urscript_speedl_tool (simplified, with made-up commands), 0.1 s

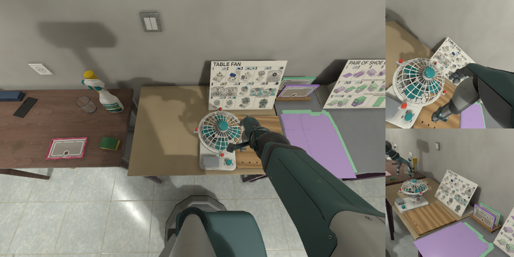R 192 555 227, 2 100 0, 16 0 99, 90, tips 15 -6 124, 21 99 126, 4 99 125. Base. Head 90 65. Camera 884, 0 91 42, 100 0 0

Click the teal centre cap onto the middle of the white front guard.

halt
